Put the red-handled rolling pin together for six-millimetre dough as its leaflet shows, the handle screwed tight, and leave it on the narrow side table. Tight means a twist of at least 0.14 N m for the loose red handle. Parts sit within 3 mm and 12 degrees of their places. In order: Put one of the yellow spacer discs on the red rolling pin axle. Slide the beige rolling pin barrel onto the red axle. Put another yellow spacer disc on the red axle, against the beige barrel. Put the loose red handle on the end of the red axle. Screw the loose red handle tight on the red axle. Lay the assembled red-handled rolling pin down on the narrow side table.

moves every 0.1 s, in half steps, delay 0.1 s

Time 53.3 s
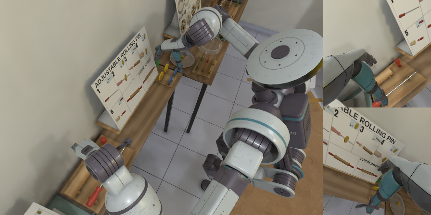C557 R519683435500600500418500557119t521486652i530630654m506630655e589669515 L448698316499600500582501443119t521513652i530370654m506370654e531716240

hold
R500496500 L500496500
R500488500e502490498 L500488500e500490500
R502476500e504478498 L500474500e500478500
R502464500e505466495 L502462500e502466500
R502454500e505460495 L502454500e502458500
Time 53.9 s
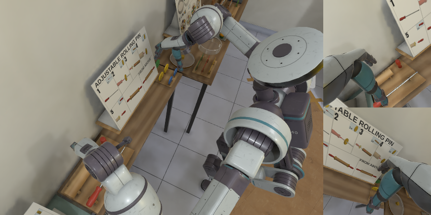C557 R519679435500600500418500557119t521486652i530630654m506630655e589667515 L448694316499600501582501443119t521513652i530370654m506370654e531714240

R500444500500500502500e505454493 L500446500e500450498
R500442500e503454494 L500442500e500446496
R500450500e503458494 L500448500500500502500e501450496
R500454500e503460494 L500456500e502456498
R500460500e503462496 L500462500e502460500
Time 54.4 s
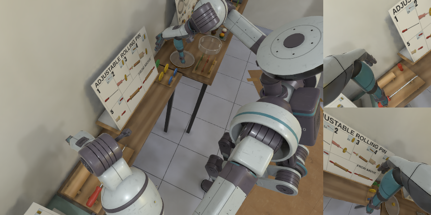C557 R519666435500600500418500557119t521486652i530630654m506630655e591655513 L448680316499600501582501443119t521513652i530370654m506370654e531700239

R500454500e503458496 L500454500e500454500
R500452500e503456496 L500452500e500452498
R500458500e503462496 L500458500e500458498
R500468500e503468496 L500468500e502466500
R500462500e503464496 L500460500e502460500
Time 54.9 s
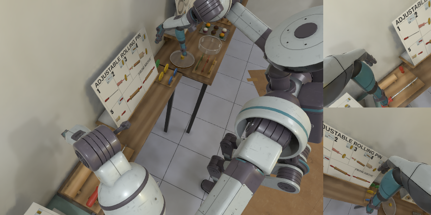C557 R519654435500600500418500557119t521486652i530630654m506630655e592645512 L448669316499600501582501443119t521513652i530370654m506370654e531689239

R500454500e503458494 L500454500e502454500
R500450500e503456494 L500450500e500450498
R502458498e503462494 L500458500e502456498
R500460498e503464494 L500458500e502458500
R500458500e505462493 L500456500e502456500
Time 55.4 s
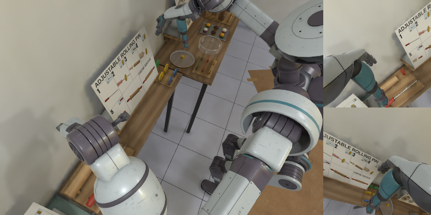C557 R520643434500600500418500557119t521486652i530630654m506630655e593635511 L448658316499600501582502443119t521513652i530370654m506370654e531677239

R498456500e505460493 L500456500e502454500
R500460502e505466493 L500460500e504456498
R500466500e507470493 L500468500e504460500
R498478500e510474497 L498478500e506468501
R498490500500500498500 L498490500500500498500e504482501
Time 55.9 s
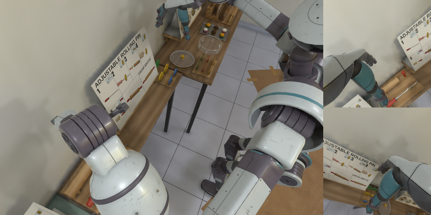C557 R519633434500600500418500557119t521486652i530630654m506630655e594626509 L448648316499600501582501443119t521513652i530370654m506370654e532666238

R498502502 L498502500
hold
hold
hold
hold
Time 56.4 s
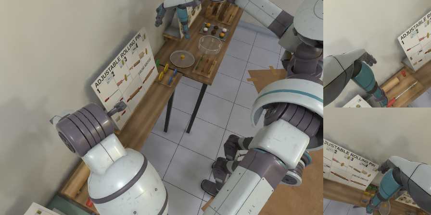C557 R519633435501600500418501557119t521486652i530630654m506630655e595624509 L448648316500600500582500443119t521513652i530370654m506370654e532664239

B499501501
B498504502
L500500500 B495510504
B492516507
B489521510
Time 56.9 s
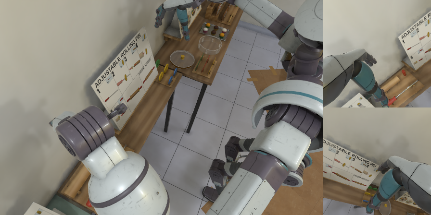C557 R518633432501600500418501557119t521486652i530630654m506630655e594624507 L448648313499600500583500444119t521513652i530370654m506370654e533664236

B486526513
B484530515
B482533516
R500500498 B481535517
B480537517
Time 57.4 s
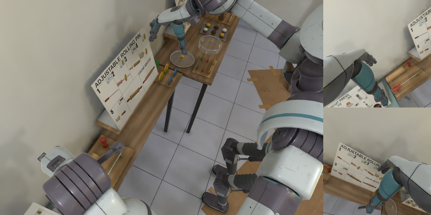C557 R513633408501600500415501552119t521486652i530630654m506630655e586624489 L449648285499600500585501448119t521513652i530370654m506370654e537664215

B479538518
B479538518
B480537518
B482535517
B483532515
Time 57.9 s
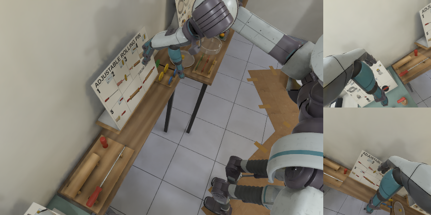C557 R509633376501600500412500547119t521486652i530630654m506630655e576624462 L452648250499600501588501453119t521513652i530370654m506370654e545664186

B485529514
B487525512
B489520510
B492514507
B495509504
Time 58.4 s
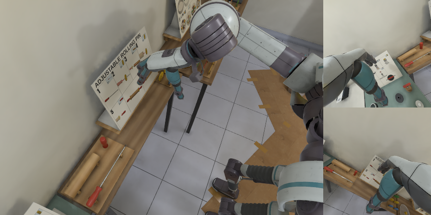C557 R506633354501600501410500543119t521486652i530630654m506630655e569624441 L456648225499600501591501458119t521513652i530370654m506370654e552664163

hold
hold
hold
hold
hold
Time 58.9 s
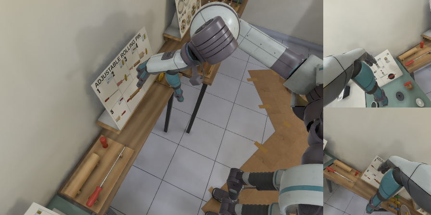C557 R506633354501600500410501543119t521486652i530630654m506630655e569624439 L456648225499600500591501458119t521513652i530370654m506370654e553664162

hold
E490506
E466519
E438534
E419544
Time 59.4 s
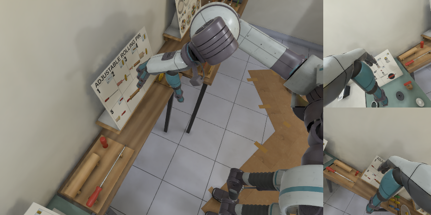C557 R506633353501600500409500542119t521486652i530630654m506630655e569624439 L456648224499600500591501458119t521513652i530370654m506370654e553664162

E422543
E446530
hold
hold
hold
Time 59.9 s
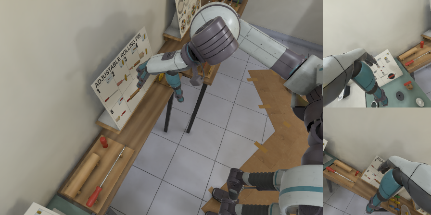C557 R506633353501600500409500542119t521486652i530630654m506630655e569624439 L456648224499600500591501458119t521513652i530370654m506370654e553664162

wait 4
Ri499500500m500492500
Ri496500500m500468494
Ri493500499m501439471
Ri493500499m502438446
Rm502463453
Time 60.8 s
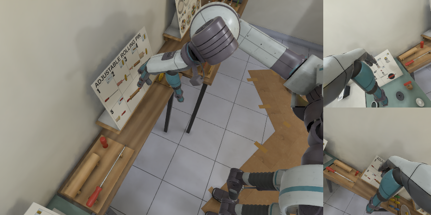C557 R506633353501600500409500543104t521486652i526629653m506592645e569624439 L456648224499600500591501458119t521513652i530370654m506370654e553664162

hold
Rm501497491
Rm501499493
hold
hold
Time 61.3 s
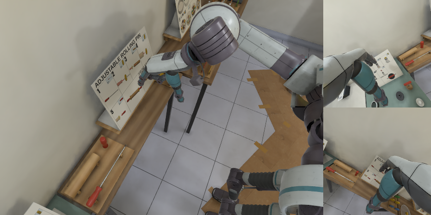C557 R506633353501600500409500542086t521486652i521629653m509555594e569624439 L456648224499600500591501458119t521513652i530370654m506370654e553664162

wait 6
R501500502i500498501 L501502502
R503504508t500504501i500489502e510496511 L501504508t500497501i500503501m500504500
R507510519t500507502i500486502e525484523 L502510518t500493501i500507501m500507500
R512518536t500509501i500486501e546472541 L505518534t500490501i500510501m500510500
R520524552t500510501i500490500e569462559 L509528552t500490500i500510500m500511500
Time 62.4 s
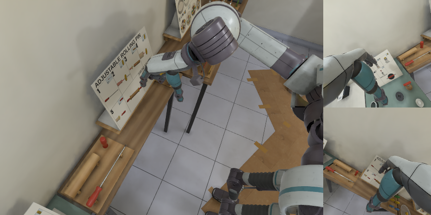C557 R507634355501600500409500542077t522490653i522618655m509555593e571623442 L456649226499600500591501458116t522510653i530374655m506374654e553664162

R527534571t500511500i500490500e595454573 L513540569t500490500i500509500m500511500
R532540586t500510500i500490500e614452577 L516546583t500490500i500510500m500511500
R535544594t500509500i500489500e613486575 L517550592t500489500i500510500m500510500
R536548598t500509500i500489500e605528570 L516554594t500489500i500510500m500510500
R535548596t499509500i500489500e599544561 L514554595t500489500i500510500m500511500
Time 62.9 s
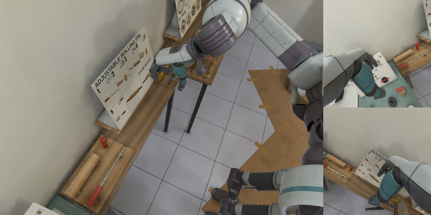C557 R514643373501600501409500543052t522506654i522601655m509555593e594614459 L460659244500600500591500458082t522493653i530391655m506391654e552664163

R533550596t500509500i501490500e601544554 L514556597t500490500i500511500m500511500
R535548596t500509500i501490500e606540548 L516554596t500490500i500511500m500511500e464514530
R535548596t500509500e608538543 L516554596t500492500i500505500m500505500e456546545
R535550596t500510500i501494500e605548535 L516556596t500498500i500504500m500504500
R533548596t500511500i500495500 L514554595t500498500
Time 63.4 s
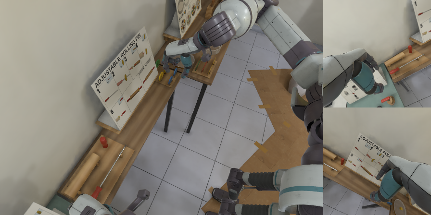C557 R523656398501600500409501542030t521520654i523586655m509555593e621625472 L464674268500600500591500458050t522478653i530407655m506407654e544665168

R535548596t500511500i500496500 L507558587i500504500
R535548596t500502499i500497499 L496562575t500491499i500507499m500503500
R537548595t501510497i502489497m500500498 L482568557t500498500i500500499m500501500
R535548596t500503500i500500501m499500500 L466572543i500498500
R535548594501500502500t500504500i500499500e606508501 L450578528m500499500
